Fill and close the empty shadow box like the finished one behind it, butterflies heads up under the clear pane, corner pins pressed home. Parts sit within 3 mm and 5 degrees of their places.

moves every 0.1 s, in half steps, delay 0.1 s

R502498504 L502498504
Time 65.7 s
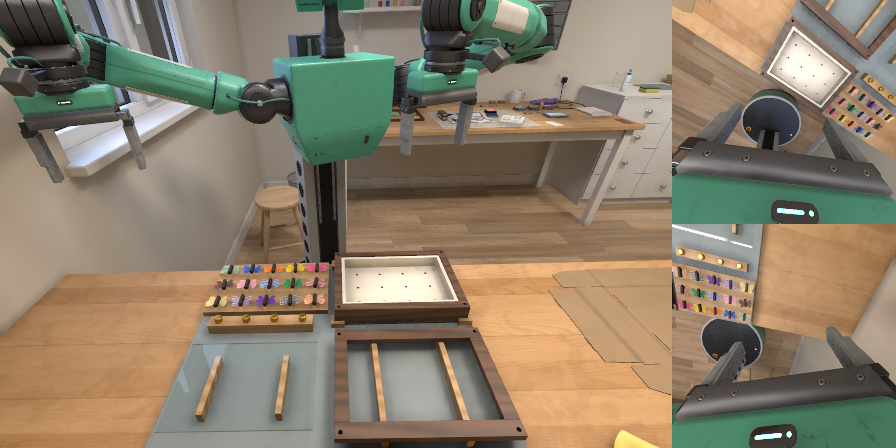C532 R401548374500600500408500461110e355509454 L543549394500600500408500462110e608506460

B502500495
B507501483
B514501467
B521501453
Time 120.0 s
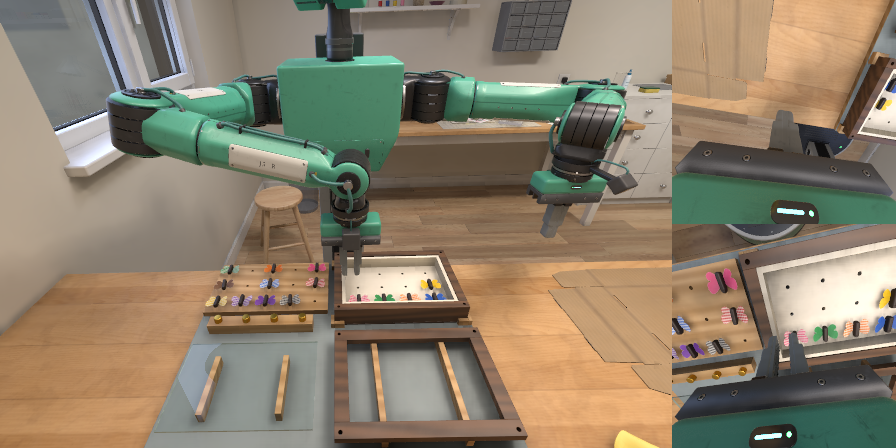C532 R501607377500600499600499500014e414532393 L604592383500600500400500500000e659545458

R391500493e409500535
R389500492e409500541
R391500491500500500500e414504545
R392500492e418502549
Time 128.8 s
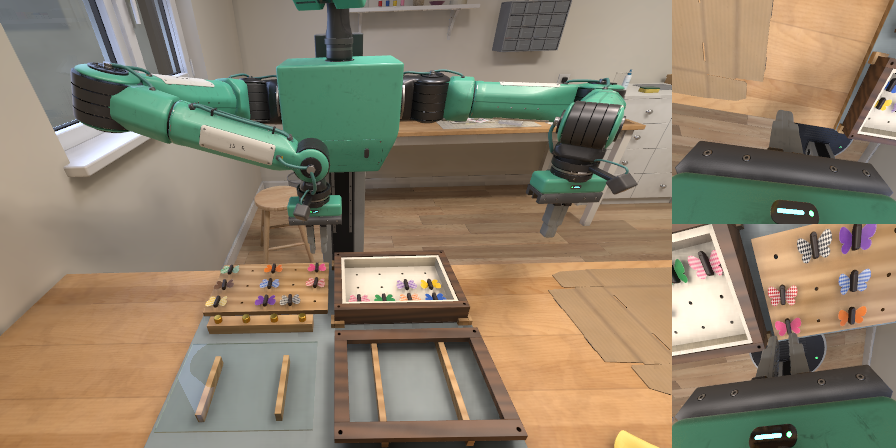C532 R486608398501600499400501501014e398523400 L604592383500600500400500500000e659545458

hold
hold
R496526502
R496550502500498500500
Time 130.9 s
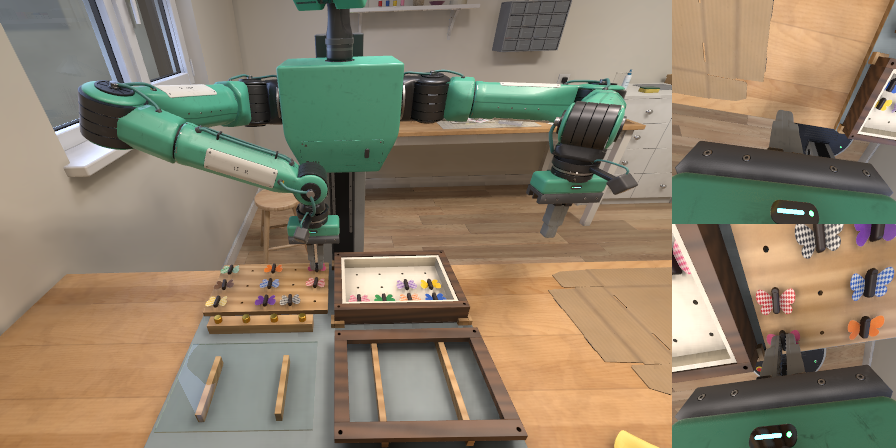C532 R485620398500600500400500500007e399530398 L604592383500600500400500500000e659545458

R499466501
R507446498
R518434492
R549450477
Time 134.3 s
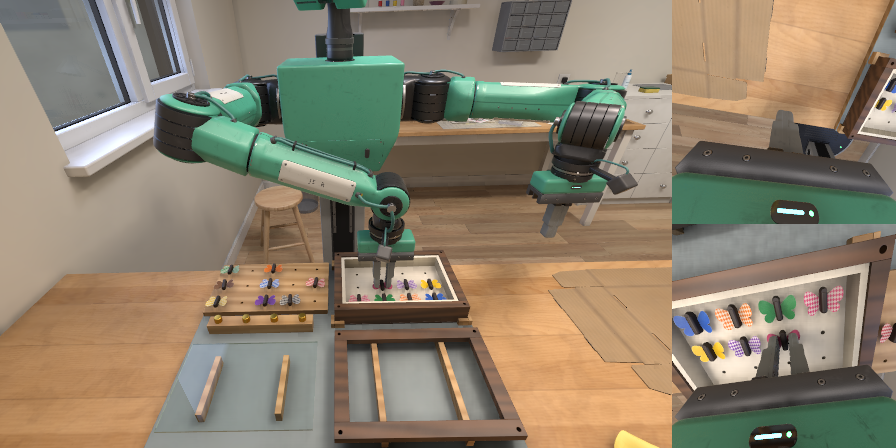C532 R521620381500600500400500500014e434534389 L604592383500600500400500500000e659545458

R497476503e499486501
R493456502e490470505
R482436502
R455440504
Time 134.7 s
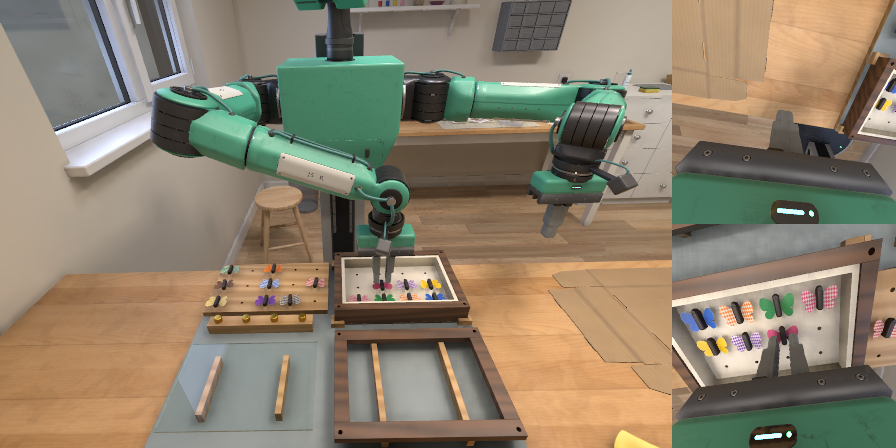C532 R521615381500600500400500500014e433530390 L604592383500600500400500500000e659545458

R420466507
R398488509e407490517
R393498506e404490523
R394502507e405494528
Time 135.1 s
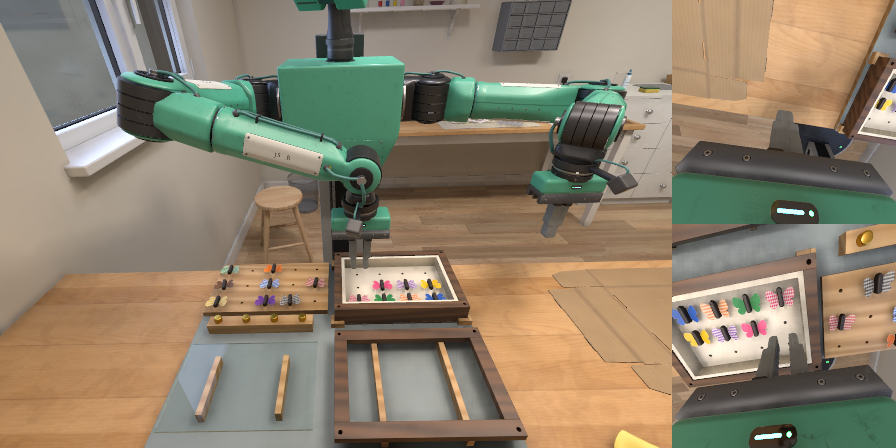C532 R506607382500600500400500500014e417525393 L604592383500600500400500500000e659545458

R396502509500502500500e405498534
R396502509e409502538
R394502507e409504544
R397502507e414504548
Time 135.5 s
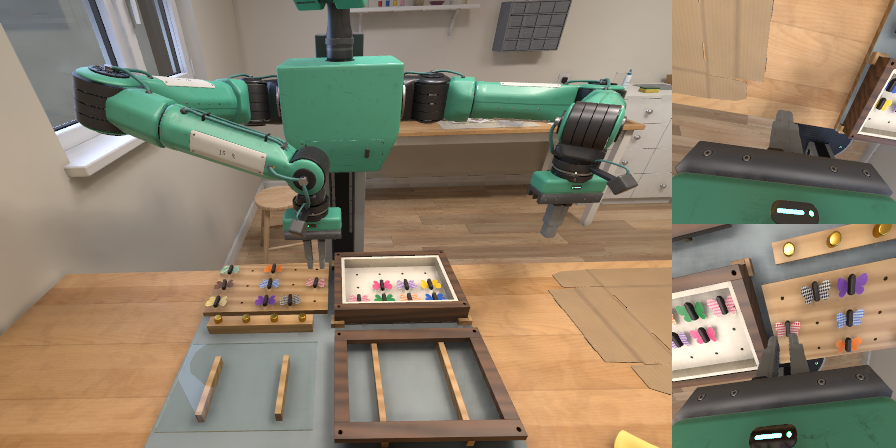C532 R483608383501600499400501501014e396524401 L604592383500600500400500500000e659545458

R403500507e419504551
R421500508e436506544
R445500506e457508531
R466500504e478504518
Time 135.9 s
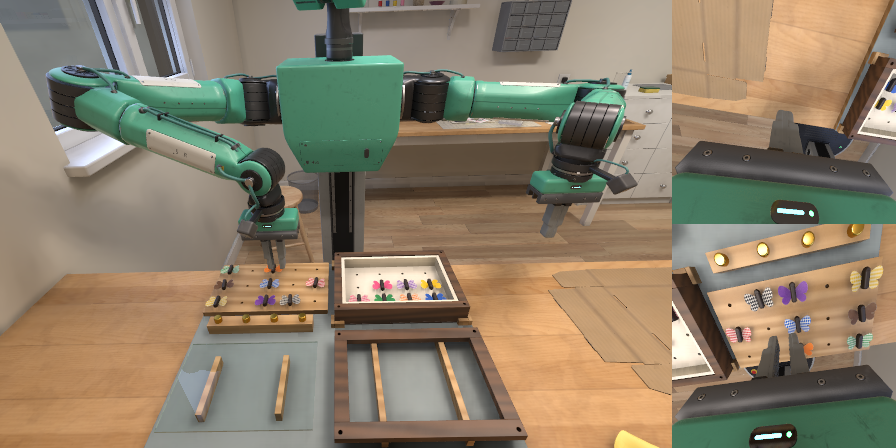C532 R463608385501600499400501501014e378525412 L604592383500600500400500500000e659545458

hold
hold
hold
hold
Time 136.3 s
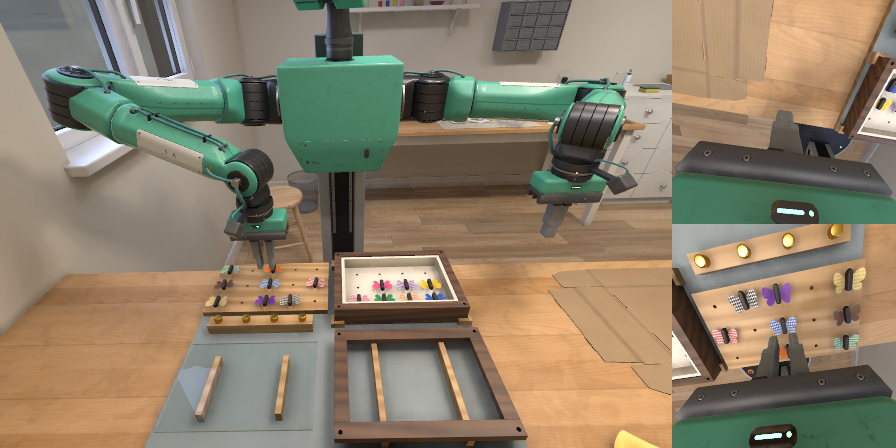C532 R459608385501600500400501501014e375525414 L604592383500600500400500500000e659545458

R497524500
R497550500500498500500
R499552501
R500540503
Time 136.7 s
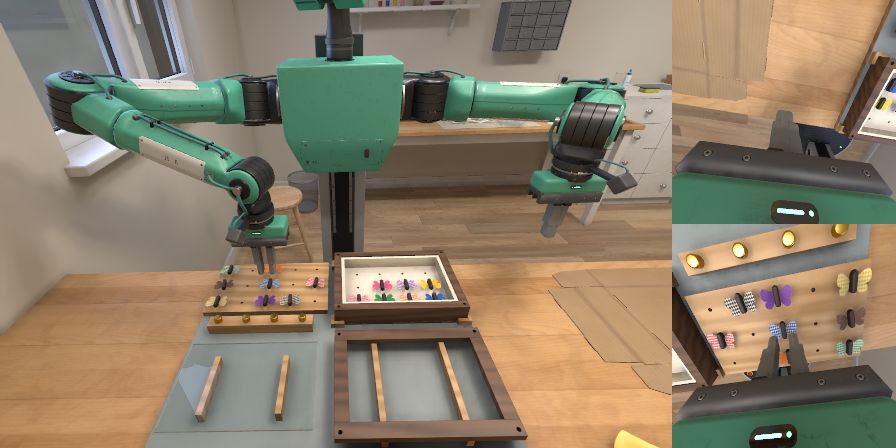C532 R458612385500600500400500501014e375528413 L604592383500600500400500500000e659545458

R499526504
R499514501
R499506501
hold
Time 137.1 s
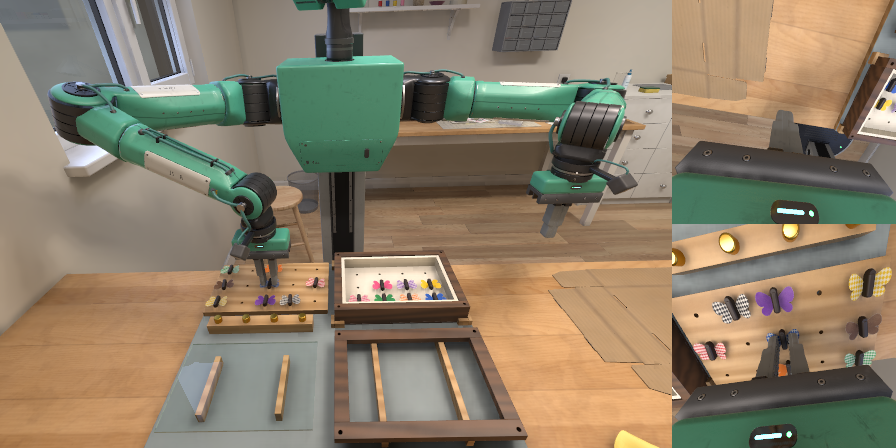C532 R458620385500600500400500500014e376532412 L604592383500600500400500500000e659545458

R499498501499500499496
hold
R499500501500500500497
hold
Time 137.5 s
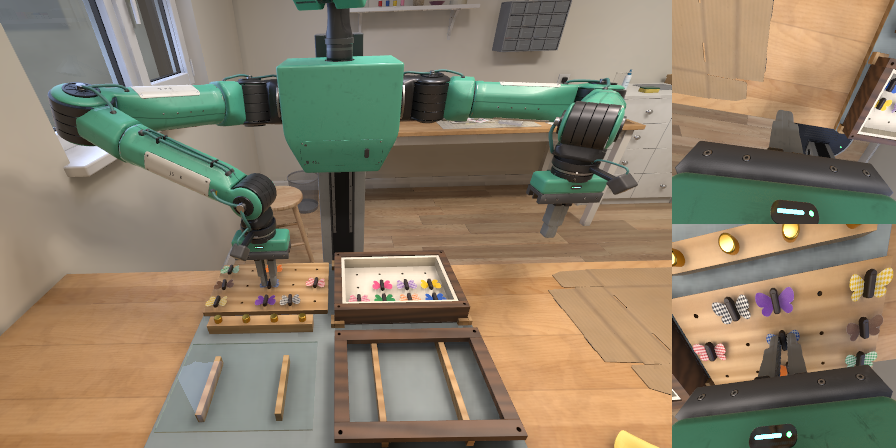C532 R458620385501600499400501500010e376532412 L604592383500600500400500500000e659545458

hold
hold
R500486503500500500497e499488501
R500468503e500482503
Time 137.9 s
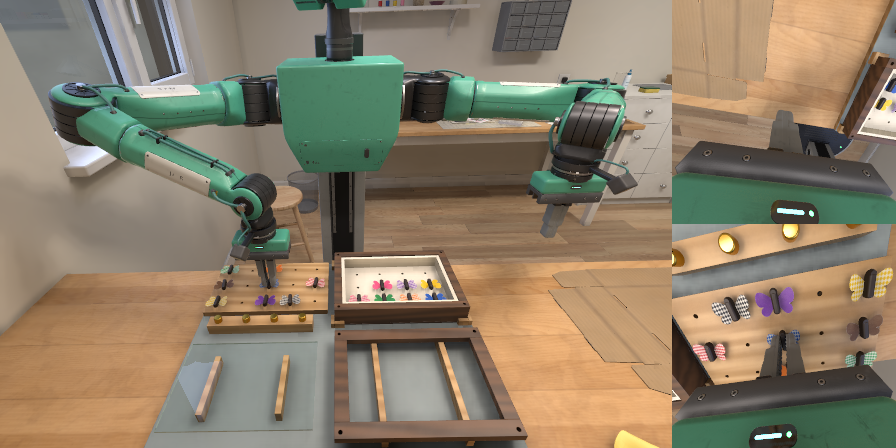C532 R458620385500600500400500500007e376532412 L604592383500600500400500500000e659545458

R506446503e502472504
R517436499e508466500
R549450497e540478475
R582472495e569486453
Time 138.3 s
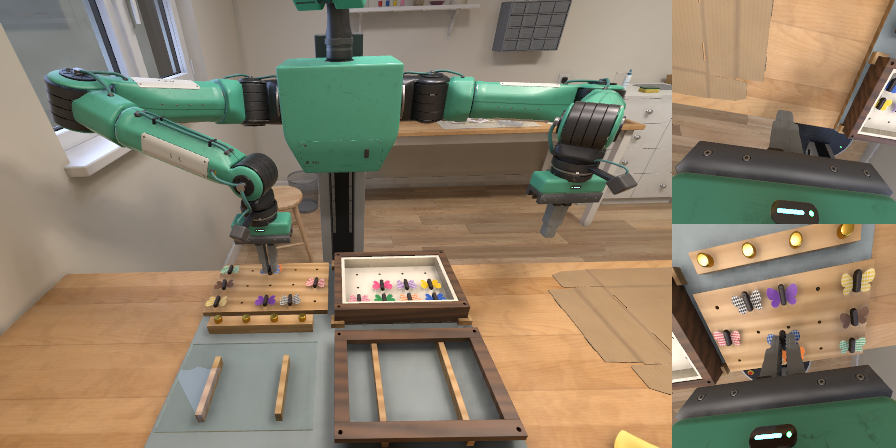C532 R462609384501600499400501500007e377526413 L604592383500600500400500500000e659545458

R600490493e589492444
R606498493e596500445
R605500494e596506450
R600500496e595506458
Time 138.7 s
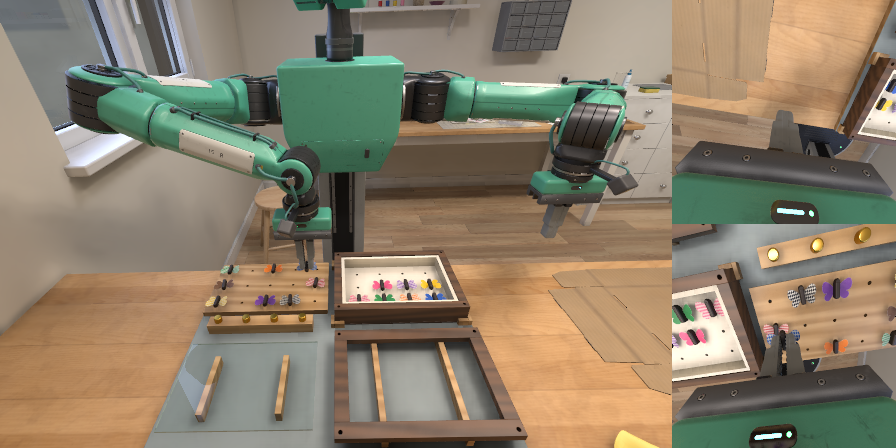C532 R484607382500600500400500500007e394524402 L604592383500600500400500500000e659545458

R595500496e590506466
R588500495e583506473
R566500497
R542500499
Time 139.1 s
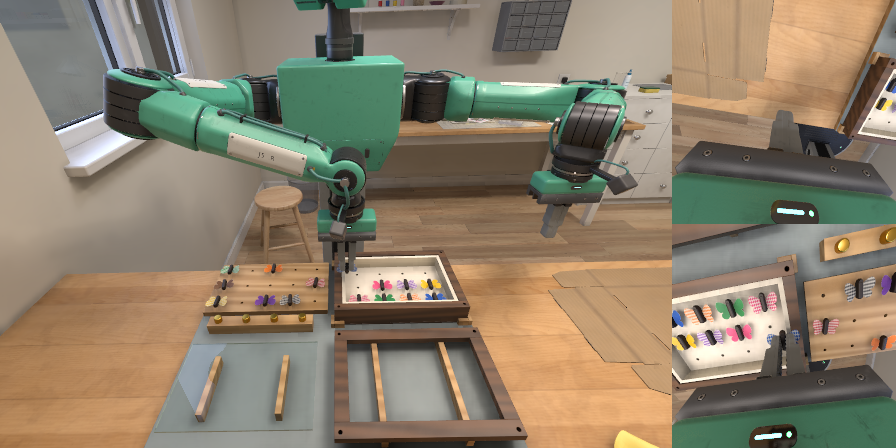C532 R504607381500600500400500500007e414525394 L604592383500600500400500500000e659545458

R518500501
hold
hold
hold
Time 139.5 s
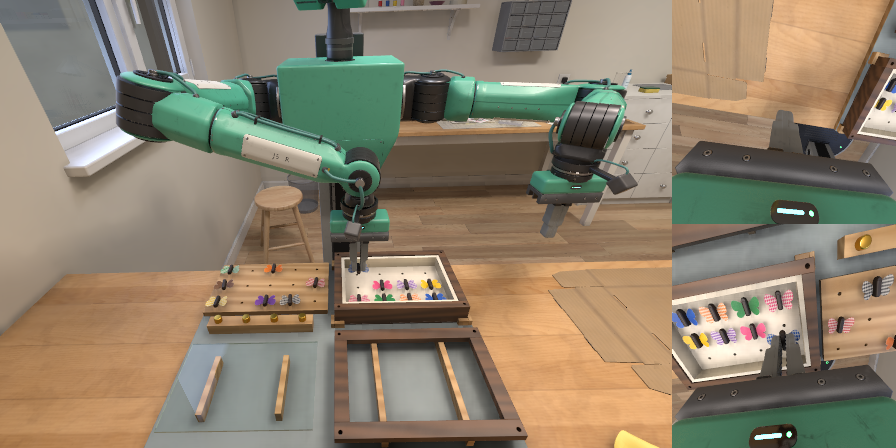C532 R508608381500600500400500500007e420525392 L604592383500600500400500500000e659545458

hold
hold
R496498502
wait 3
R499520501501500499500
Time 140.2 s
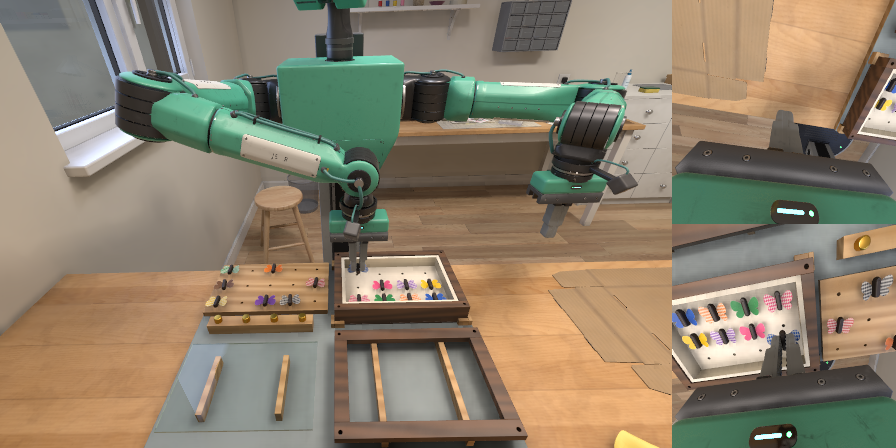C532 R508608381500600500400500500007e420525392 L604592383500600500400500500000e659545458

R499540501
R497544503
R497532503
R499522504
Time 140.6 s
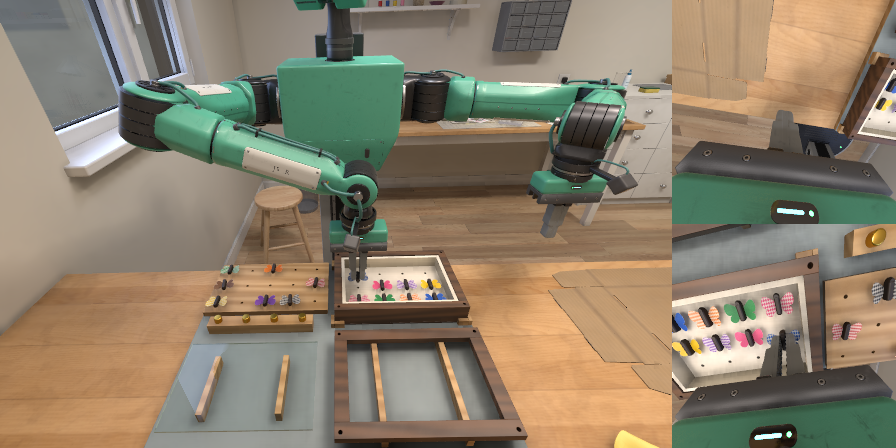C532 R508614380501600501400501500007e420530392 L604592383500600500400500500000e659545458

R500516503
R499512501e507504498
R499512501
hold
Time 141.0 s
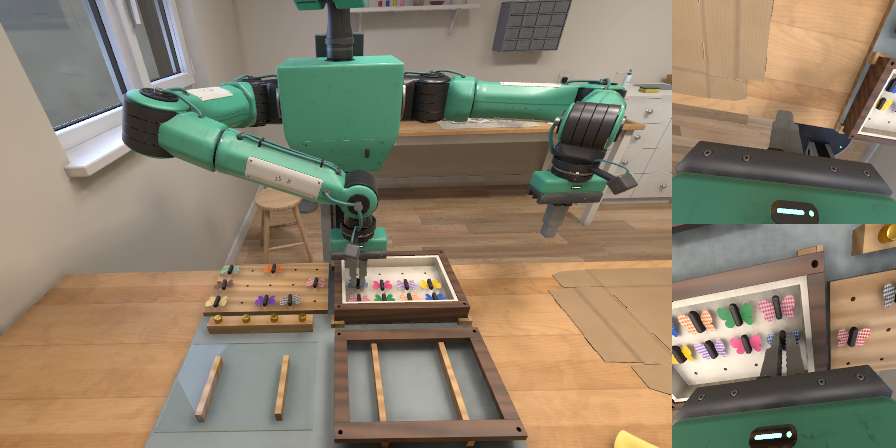C532 R508619381501600500400501500007e421532391 L604592383500600500400500500000e659545458

hold
hold
R497498503500500500507
hold
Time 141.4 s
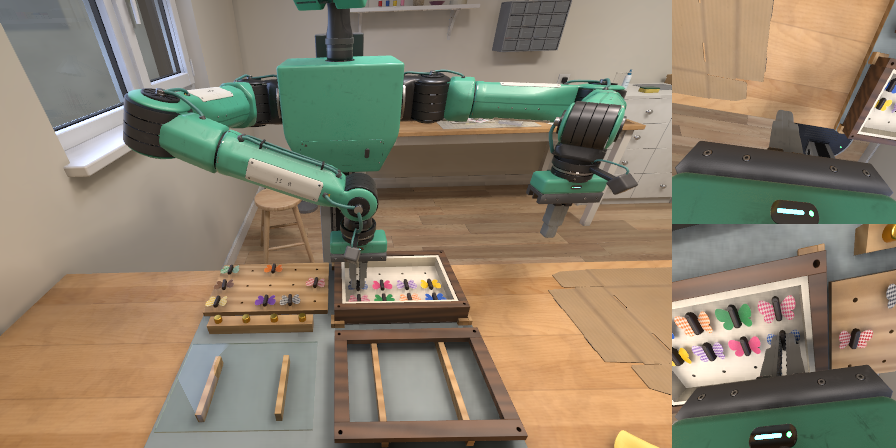C532 R508620381501600500400501500007e421532391 L604592383500600500400500500000e659545458

hold
hold
R499490501
R499474501
R492454503
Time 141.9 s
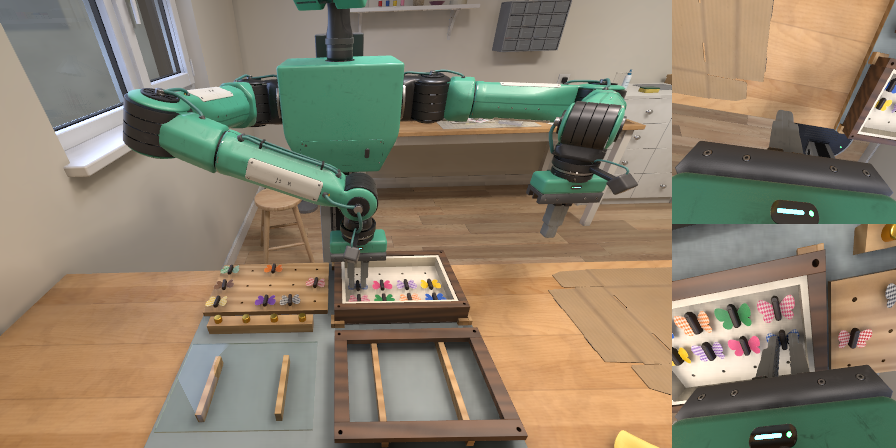C532 R508619381501600501400501500014e421532391 L604592383500600500400500500000e659545458

R478436506
R449442513e447462519
R417468518e423472526
R397490524
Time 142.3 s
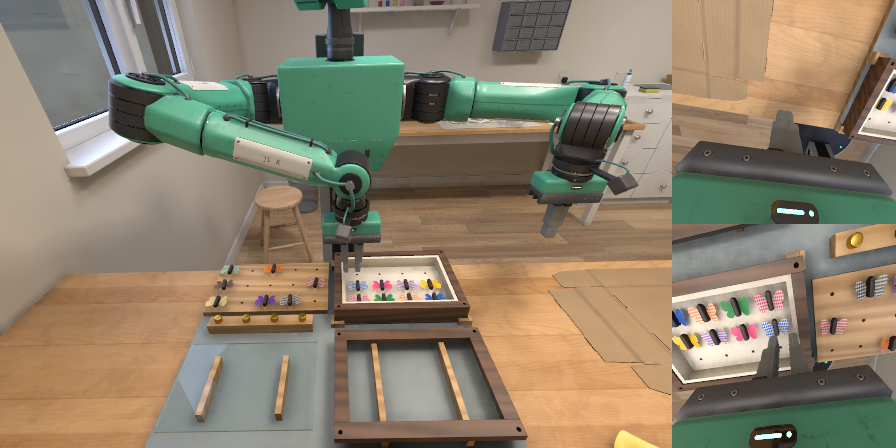C532 R503608382501600500400501500014e414525394 L604592383500600500400500500000e659545458

R393500526
R395502524
R395500524e405498551
R393500526e407498558
